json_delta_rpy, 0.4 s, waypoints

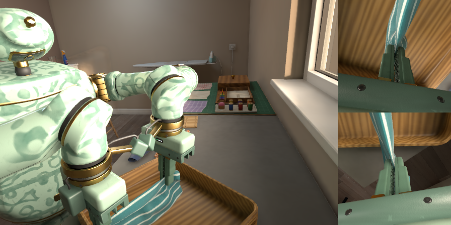R 525 -86 151, -9 3 -100, 99 -6 -9, 4. L 534 85 151, -10 -3 -99, -99 3 9, 4. Base. Camera 813 -234 454, -59 74 -33, 79 60 -8

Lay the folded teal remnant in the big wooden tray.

{"right": {"position": {"x": -5.4, "y": 34.9, "z": -3.2}, "rotation": {"roll": 0.4, "pitch": -0.3, "yaw": -3.7}, "grip": 0.05}, "left": {"position": {"x": 10.9, "y": 33.2, "z": -3.2}, "rotation": {"roll": 0.0, "pitch": -0.4, "yaw": -4.1}, "grip": 0.04}}
